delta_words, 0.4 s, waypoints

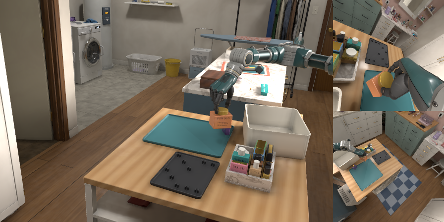R 237 445 1161, -2 100 -1, -75 -2 -66, 29, tips 15 16 124, 16 76 125, 7 45 63, -10 42 56, -22 41 51. Base. Camera 618, 2 37 93, 100 -4 0

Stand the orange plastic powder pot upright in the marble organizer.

R right 40 up 1 near 53 ccw 28 close 15t502526495i502475494m500500501r500500500l500500500 B500500500
